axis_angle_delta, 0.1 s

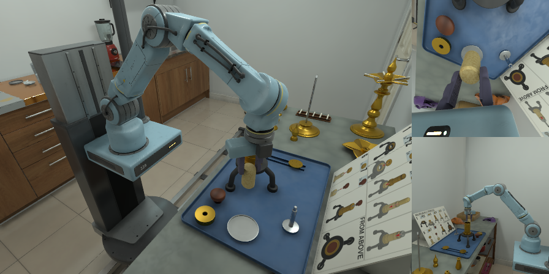R 643 -58 176, 1 1 -100, 71 70 1, 34. Base. Camera 786 -509 552, -46 71 -52, 85 53 -3

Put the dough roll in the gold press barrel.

position: -1.2 3.3 4.6; rotation: 0.03 0.05 1.00 8.0; gripper: 3.3
base: 0.0 0.0 0.0
